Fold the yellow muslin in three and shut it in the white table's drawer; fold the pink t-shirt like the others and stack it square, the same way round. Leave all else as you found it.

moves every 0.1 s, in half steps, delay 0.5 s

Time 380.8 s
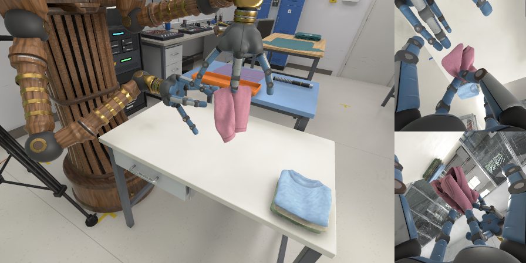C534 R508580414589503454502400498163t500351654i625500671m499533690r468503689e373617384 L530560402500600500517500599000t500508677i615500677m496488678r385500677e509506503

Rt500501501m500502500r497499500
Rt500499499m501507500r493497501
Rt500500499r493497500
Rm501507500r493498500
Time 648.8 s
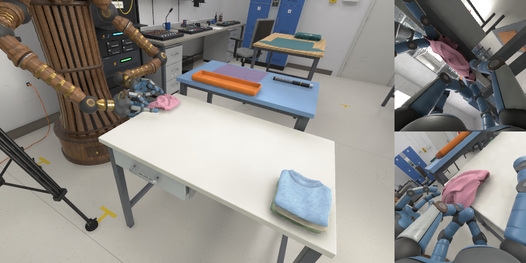C534 R435631496578524558493595469001t500497674i639500661m500518680r522500638e301545466 L442630525586514451488599507060t500542682i478500638m500462680r448500679e430611651

Lt500482493m500508499
Lt500485494m500509498
Lm500510497
Rm501486492 Lm500510496
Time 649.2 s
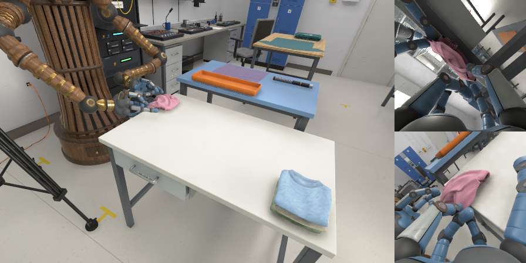C534 R435631496578524558493595469001t500496675i639500661m500517680r522500638e301545466 L442630525586514451488599507037t500527683i478500638m500470681r448500679e430611651

L498498498m500511496
L500498498m500511495e503496494
Lm500512495e503496494
L502498500m500513494
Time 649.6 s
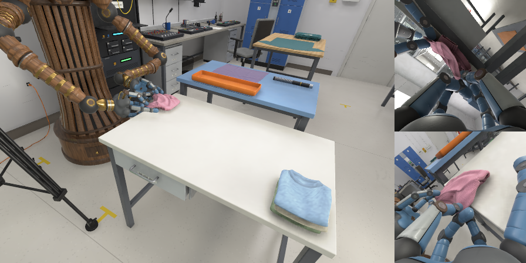C534 R435631496578524558493595469000t500496675i639500661m499516680r522500638e301545466 L442630525586514451488599507006t500505675i478500638m500479680r448500679e430611651

hold
L502498500m500513493
Lm500514493
hold
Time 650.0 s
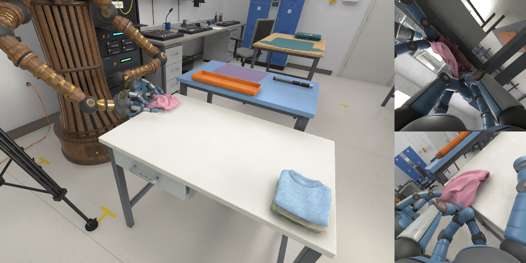C534 R435631496578524558493595469000t500496675i639500661m500516680r522500638e301545466 L442630525586514451488599507001t500504675i478500638m500483680r448500679e430610651

hold
Lm500514492
hold
hold
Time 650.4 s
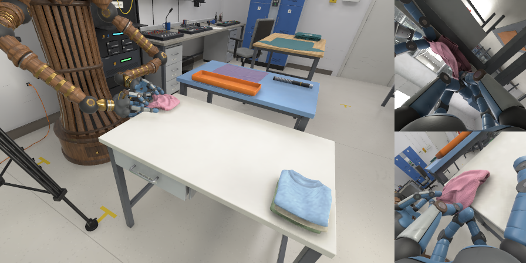C534 R435631496578524558493595469000t500496675i639500661m500516680r522500638e301545466 L443630524586514451488599507001t500505676i478500638m500484680r448500679e430610651

hold
R498494500 L498494500
R498488500 L498488500
R498482500 L500482500
R500478502 L500476500
R500474502 L502474500
R500472500 L502472500
R500472500 L504472499e509490495
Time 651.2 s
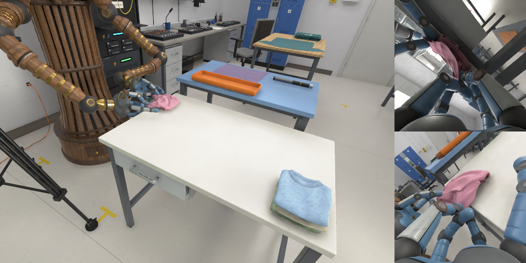C534 R435631496578524558493595469000t500496675i639500661m500516680r522500638e301545466 L443630524586514451488599507001t500505676i478500638m500485680r448500679e430610651

R502474500 L504472499e509488495
R502474500 L506472499e508490497
R500472502 L508474501e506492499
R500472502 L508476503e506492499
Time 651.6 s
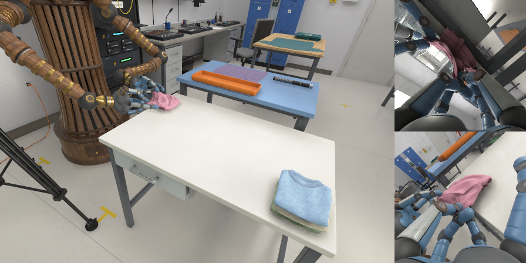C534 R435626496578524558493595469000t500496675i639500661m500516680r522500638e301542465 L444625524586514451488599507001t500505676i478500638m500485680r448500679e431609651

R502474502 L508476503e506492501
R505474503 L510476503e508490503
R507474507 L515476504e509488505
R508476511 L517478506e507488509
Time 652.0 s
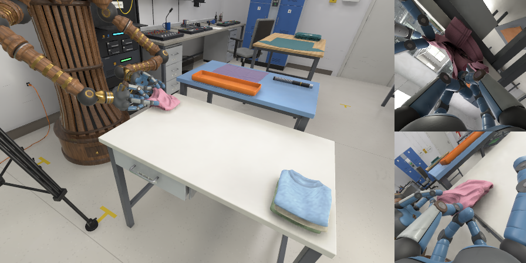C534 R436620496578524558493595469000t500496675i639500661m500516680r522500638e300537465 L445619524586514451488599507001t500505676i478500638m500485680r448500679e433607650

R510476511 L517480508e507488509
R509476509 L517480508e507488509
R507480509 L517482508e507488509
R505486507 L511488505
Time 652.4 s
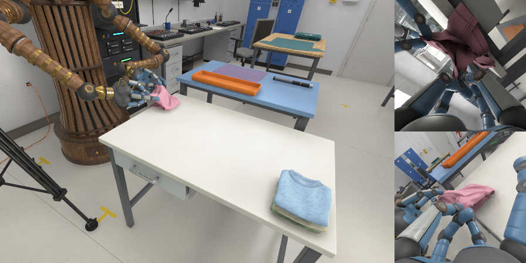C534 R437615496578524558493595469000t500496675i639500661m500516680r522500638e300533465 L448614525586514451488599507001t500505676i478500638m500485680r448500679e434604651

R503490506 L506492503
hold
hold
hold
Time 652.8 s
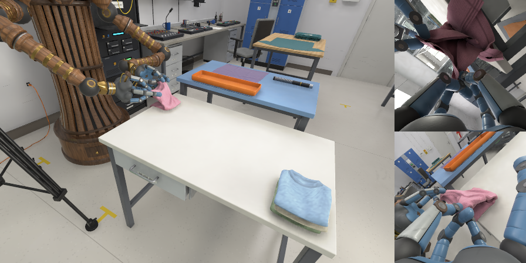C534 R440610498578524558493595469000t500496675i639500661m500516680r522500638e301530466 L452610526586514451488599507001t500505676i478500638m500485680r448500679e436602654

hold
R496500503 L496502503
R494504503 L494504503
R491508505 L493508505
R487512508 L491514507
R485516508 L491516507
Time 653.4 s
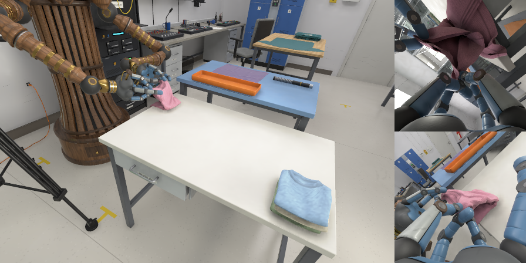C534 R441609499578524558493595469000t500496675i639500661m500516680r522500638e302528466 L454609527586514451488599507001t500505676i478500638m500485680r448500679e437600655

R487518508 L491518505
R489518508 L489520506
R489518508 L491518507
R489518506 L491518507e498502500
